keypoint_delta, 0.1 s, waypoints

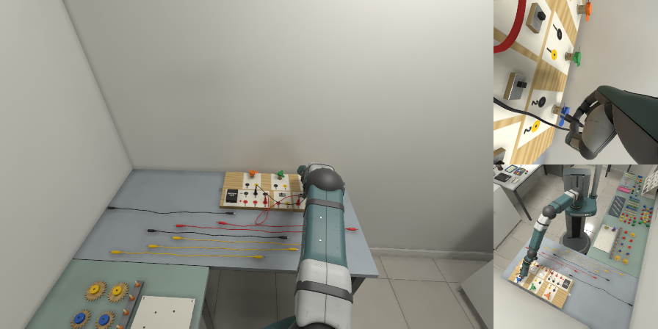R 328 781 862, 66 63 42, -54 1 84, 0, tips 17 35 106, 19 56 108, 7 45 63. Base. Camera 873, 0 63 77, 100 0 0

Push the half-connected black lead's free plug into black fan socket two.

R494524504497499505502499497t501509496i502490494m500499501 B500500500
